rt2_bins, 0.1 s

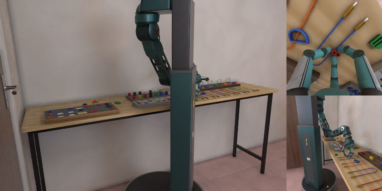R -136 -464 15, 0 0 -100, 62 79 0, 23, tips 0 -19 153, 17 10 152, -17 10 152. Base. Camera -294 1246 426, 30 -92 -24, -95 -31 -3

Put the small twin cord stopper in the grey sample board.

0 128 128 128 128 128 128 229 128 129 128 127 127 128 129 127 128 128 128 128
